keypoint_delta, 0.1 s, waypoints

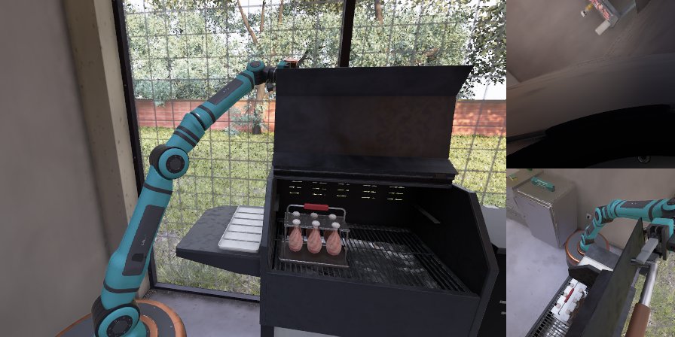R 222 -113 1030, 93 15 -34, 4 87 50, 42. Base. Camera 1380, 0 26 97, 100 -1 0

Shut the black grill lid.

R500500500500520512498479488 B500500500
